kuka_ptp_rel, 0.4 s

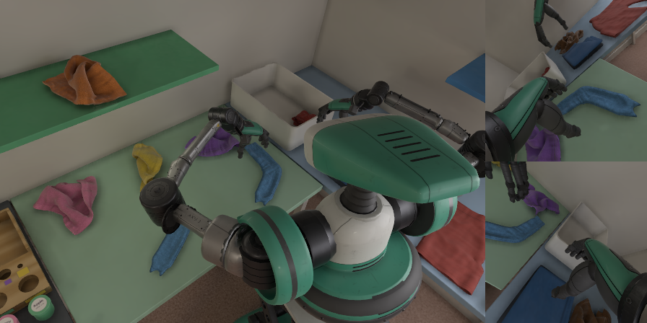R joints 79 87 -63 120 85 -61 14, 479 -315 189, -2 0 -100, 94 34 -2, 85, tips 15 -3 124, 21 97 125, 4 96 125, -13 97 122, -27 96 106. L joints 84 32 -74 89 -80 61 145, 521 -23 141, 0 -11 -99, -9 99 -11, 85, tips 15 3 124, 21 -97 126, 4 -96 125, -13 -97 122, -28 -96 107. Torso joints 214. Base. Camera -226 474 1015, 59 -36 -72, -44 -89 9

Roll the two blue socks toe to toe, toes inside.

R: PTP_REL {A1 -1.75, A2 -5.87, A3 0.03, A4 7.30, A5 -5.53, A6 -0.55, A7 6.03}
R: GRIP(85.4)
L: PTP_REL {A1 0.86, A2 -6.09, A3 -1.10, A4 -8.08, A5 -1.10, A6 -0.08, A7 -0.28}
L: GRIP(85.6)
